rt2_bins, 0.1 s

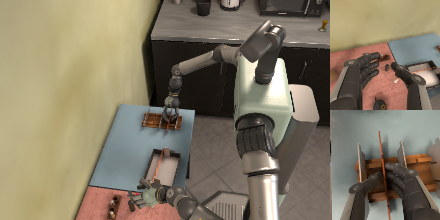R 481 -349 865, 12 50 -86, 99 -5 11, 5, tips 0 -13 145, 23 9 147, 0 9 147, -23 7 147. L 503 300 1112, 77 -27 -58, -33 -94 -1, 26, tips 0 23 145, 23 -21 146, 0 -21 146, -23 -21 146. Base. Camera 233 844 2208, 15 -68 -72, -98 -17 -5

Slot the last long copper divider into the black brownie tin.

0 128 128 128 128 128 128 255 128 129 128 128 127 128 128 127 128 128 128 128 128 128 128 128 128 128 201 128 128 128 128 128 128 128 128 128 128 128 128 128 128 128
